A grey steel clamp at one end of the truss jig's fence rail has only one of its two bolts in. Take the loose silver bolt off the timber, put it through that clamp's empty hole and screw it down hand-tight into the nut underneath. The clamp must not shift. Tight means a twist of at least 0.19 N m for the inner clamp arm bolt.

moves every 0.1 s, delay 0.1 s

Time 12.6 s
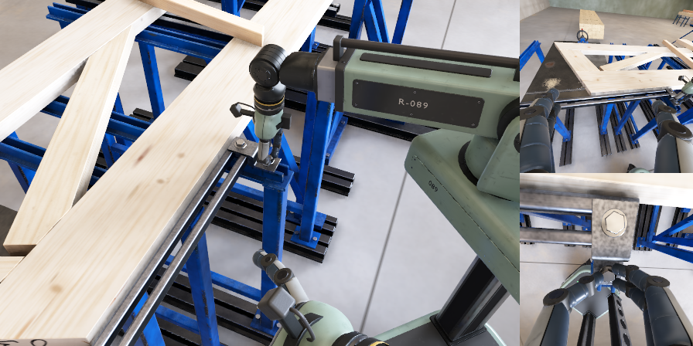C548 R508681428501600503528496596011t500488645i512516647m488516646e530617415 L493609300430548553558494581126t500575645i512426647m488426647e559586275

R500499501497525502500
R500499501497540502500
R499499501498545501500
R499499501500535500500
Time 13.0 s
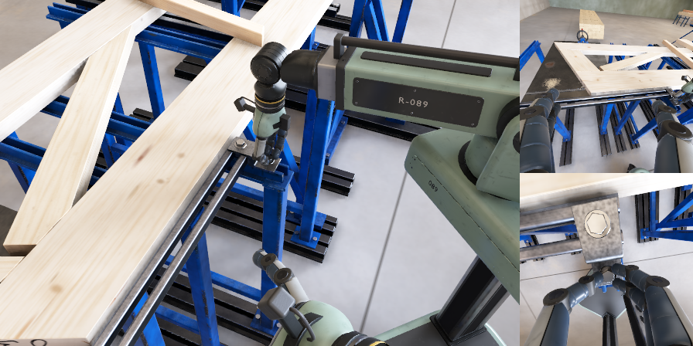C548 R508681428500600501550499587011t500487645i512515647m488516646e530616416 L493609300430548553558495581126t500575645i512426647m488426647e559586275

R500499500
R500499500
hold
hold
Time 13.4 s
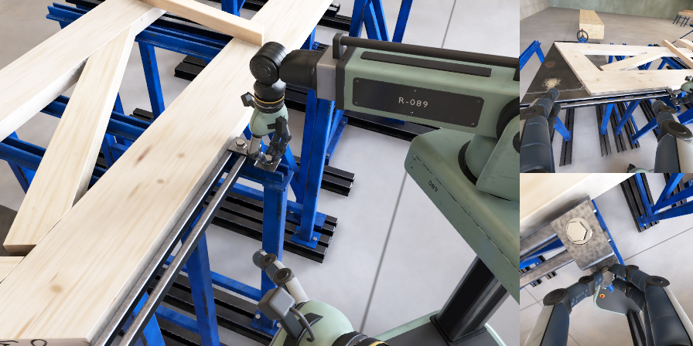C548 R508681428501600501574499568011t500487645i512515647m488516646e530616417 L493609300430548553558494581126t500575645i512426647m488426647e559586275

R503499498500492501500t500505498i500496499m500496499
R505498497500483501500t500499500i500499500m500499500
R506498498499468500500t500498500i500502500m500502500
R506498499499456499500t500497500i500503500m500504500
R504499501500448499500m500502500
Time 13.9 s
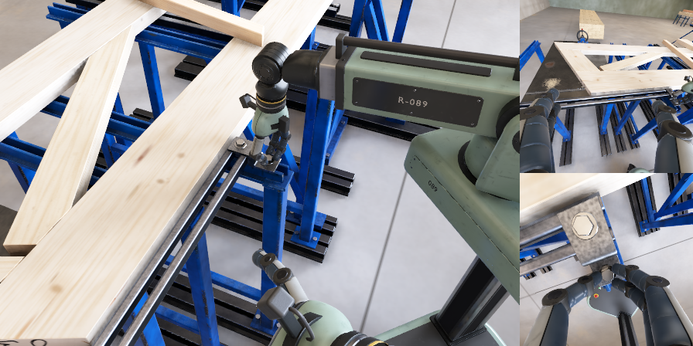C548 R509681428500600501561500579014t500485645i512516647m488515646e531616416 L493609300430548553558495581126t500575645i512426647m488426647e559586275

R503499502500448500500
R501499502500463500500t500499500
R500499501500480500500
Rt500498500
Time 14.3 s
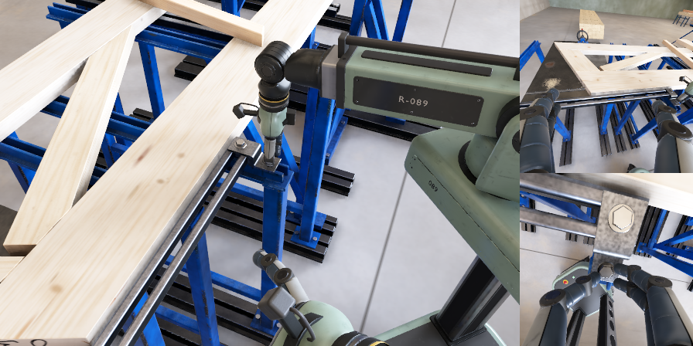C548 R510681428500600500509500600018t500483645i512518647m488517646e532616417 L493609300430548553558495581126t500575645i512426647m488426647e559586275

Rm500501500
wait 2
Ri500499499
R500500499t500505500i500494499m500496500
R500500499500501500500i500495500
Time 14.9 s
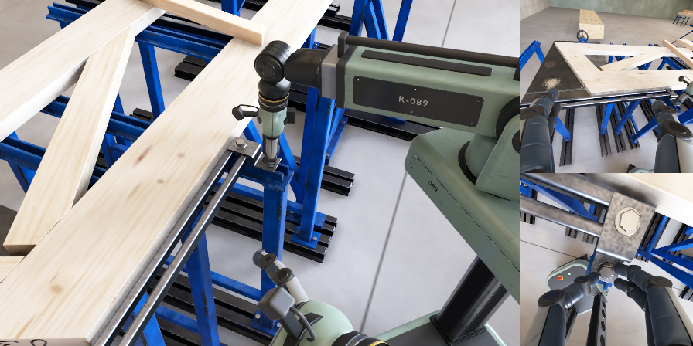C548 R510681428500600500503500600020t500481645i512518647m488518646e532616417 L493609300430548553558495581126t500575645i512426647m488426647e559586275

R500500499500503500500t500505500i500496500
R500500499500507500500t500499500i500501500m500496500
R500500498500517500500t500499500m500496501
R500500498500532500500m500496501
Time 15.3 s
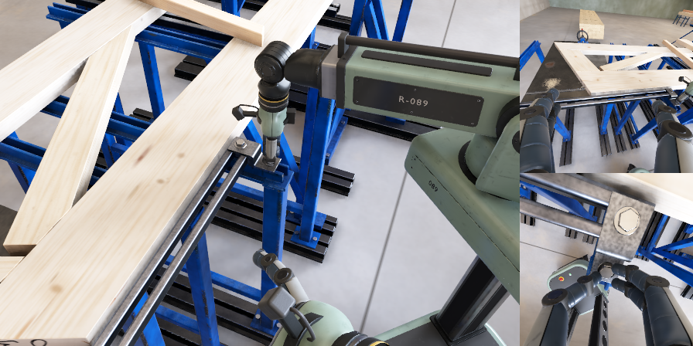C548 R510681428500600501506499600013t500485646i512516647m488514646e532616417 L493609300430548553558495581126t500575645i512426647m488426647e559586275

R499500497500547500500t500506498i500496499m500499499
R499500497500557500500t500510496i500493498m500497497
R498499497500560500500t500512496i500491497m500496497
R498499498500559500500t500511496i500490497m500496498
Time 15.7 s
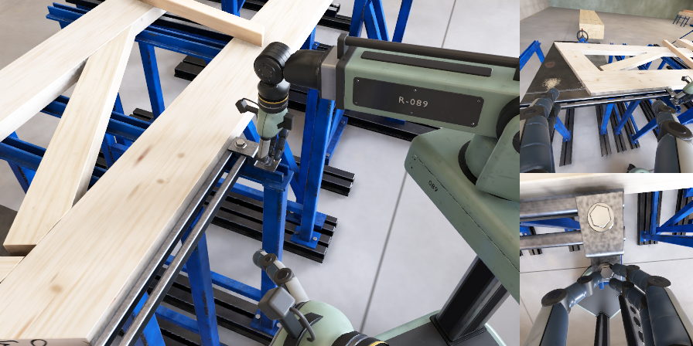C548 R510681427500600501551499586010t500486645i512516646m488510646e532616416 L493609300430548553558495581126t500575645i512426647m488426647e559586275

R498499499500548500500t500511495i500488496m500496498
R499500500500529500500t500507497i500491497m500501500
Rt500508497i500490497m500501500
Rt500509496i500489496m500500501
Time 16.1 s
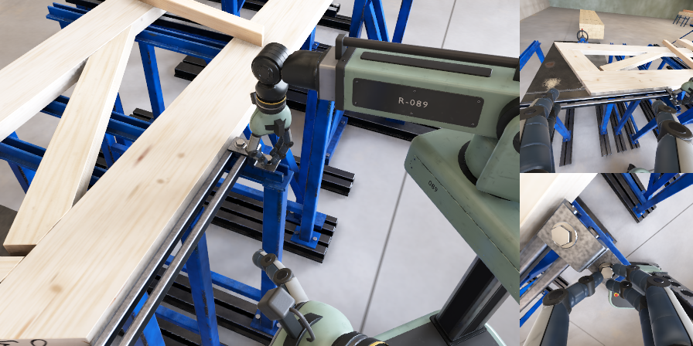C548 R509681427500600501588499547007t500487645i512516647m488506643e531616416 L493609300430548553558494581126t500575645i512426647m488426647e559586275

Rt500511496i500488496m500498500
Rt500511495
R501499500500496501500t500506498i500494498m500499499
R501499500500489501500t500499500i500499500m500501500
R501499501500477500500t500498500i500502500m500504500
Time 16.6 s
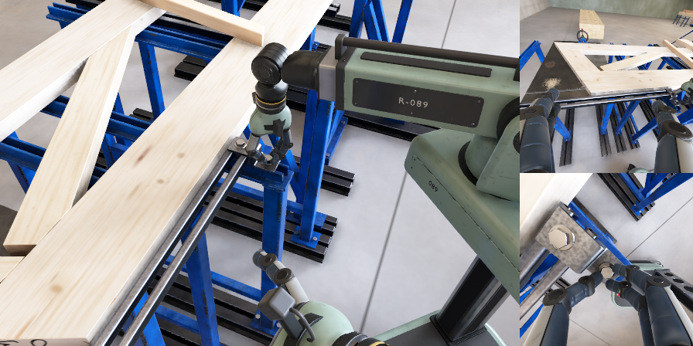C548 R509681427500600501591499543007t500486645i512516646m488506644e531616416 L493609300430548553558494581126t500575645i512426647m488426647e559586275

R502499501500462500500t500497500i500504500m500505501
R502499501500451500500
R502499501500444500500i500501500
R502499502500443500500t500498500i500499500m500504501
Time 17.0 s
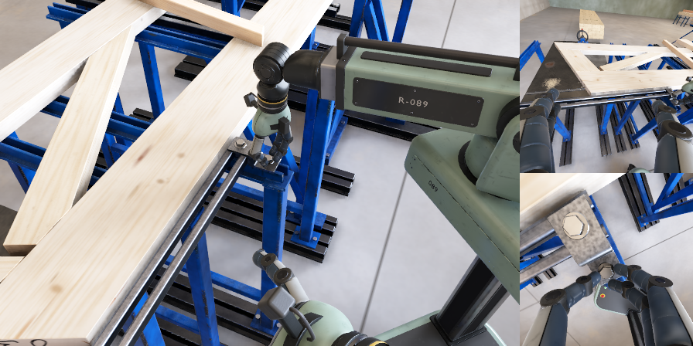C548 R509681427500600501568500573014t500483645i512519647m488510644e532616416 L493609300430548553558495581126t500575645i512426647m488426647e559586275

R502499502500446500500m500505501
R501499502500457500500m500505502
R500499501500475500500m500504501
Rm500503501
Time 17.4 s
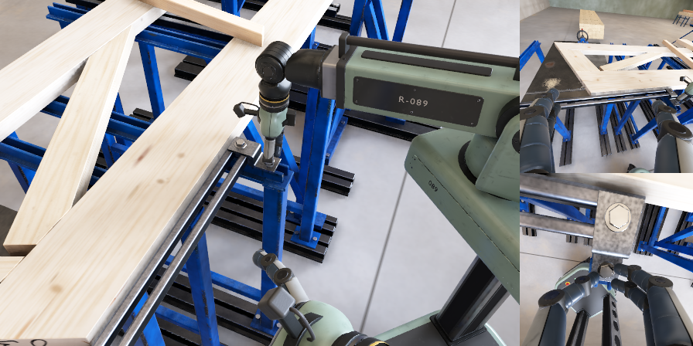C548 R510681428500600500512500599018t500481645i512518646m488514645e532616417 L493609300430548553558495581126t500575645i512426647m488426647e559586275

hold
Rm500502501
hold
Rt500505500i500495500m500496500
R500500499m500495500
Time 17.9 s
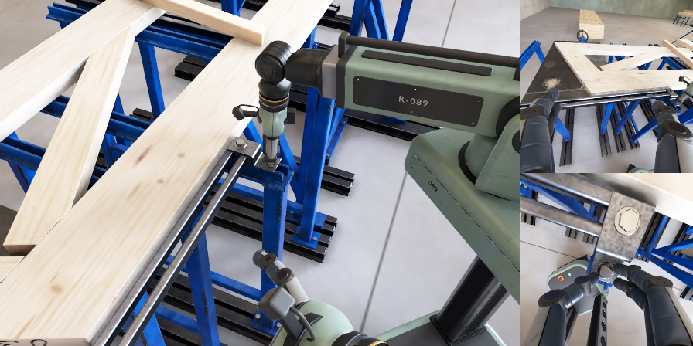C548 R510681428500600500503500600019t500481645i512518646m488518647e532616417 L493609300430548553558495581126t500575645i512426647m488426647e559586275

Rt500505500i500495500m500495500
R500500499500501500500t500500499i500500499m500495500
R500500499500512500500t500504498i500497498m500498499
R500500498499528500500t500509497i500493498m500496498
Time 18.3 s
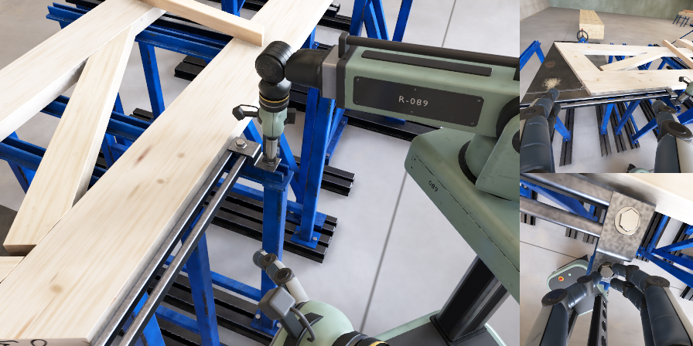C548 R510681428499600500504500600013t500484646i512516647m488512647e532616417 L493609300430548553558495581126t500575645i512426647m488426647e559586275

R499500497499546500500t500513495i500489497m500493497
R498499497500557500500m500494497
R498500497500562499500t500512495i500487496m500495498
R498500498500564499500
